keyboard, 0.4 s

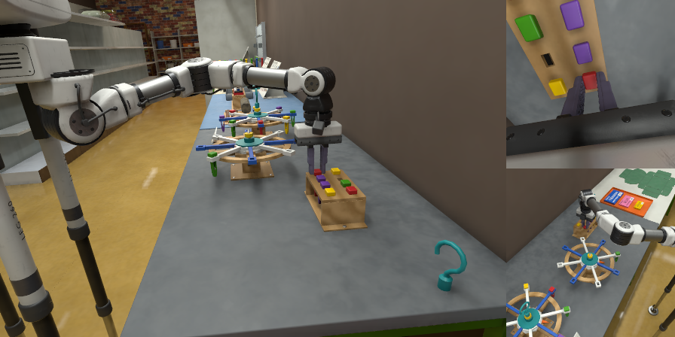R 150 314 779, 0 100 0, -100 0 -6, 19. Base. Camera 402, -2 36 93, 100 6 0

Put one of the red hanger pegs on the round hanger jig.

> r50 x19
